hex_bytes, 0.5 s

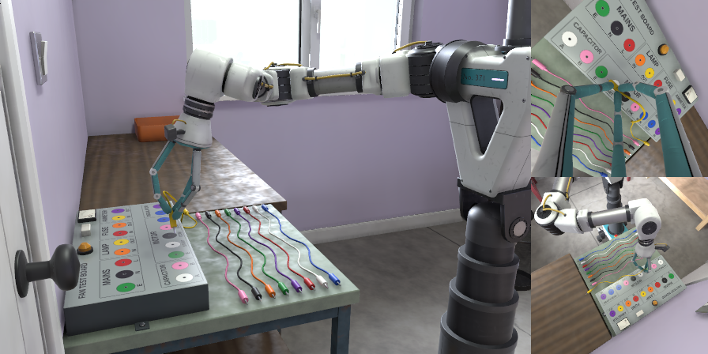R -195 338 898, -29 95 -5, -59 -14 79, 9, tips 0 -20 199, 7 0 196, -6 -1 196. Base. Camera 474, 0 29 96, 100 1 0

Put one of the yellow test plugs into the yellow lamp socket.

9C2A6281E4C17E34FCECE800800800800800800800800800800800800
